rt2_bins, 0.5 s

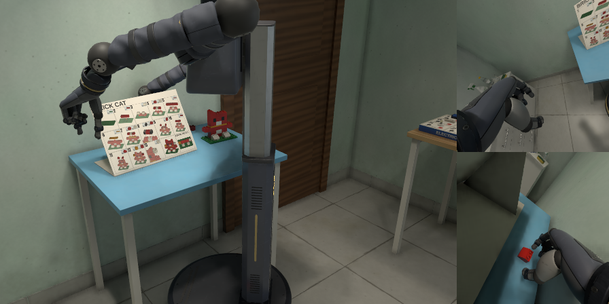R 528 -354 46, -1 2 -100, 73 69 0, 31, tips 15 15 124, 15 79 126, 6 44 74, -10 40 66, -21 39 60. L 291 449 373, 0 0 -100, -94 34 0, 31, tips 15 -15 124, 15 -78 125, 6 -43 74, -10 -40 66, -21 -40 59. Base. Camera -213 1351 722, 14 -91 -39, -99 -15 -1

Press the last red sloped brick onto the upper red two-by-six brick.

0 135 136 128 134 136 110 173 128 128 128 128 128 128 128 128 128 128 128 128 128 128 128 128 128 128 128 128 128 173 128 128 128 128 128 128 128 128 128 128 128 128 128 128 128 128 128 128
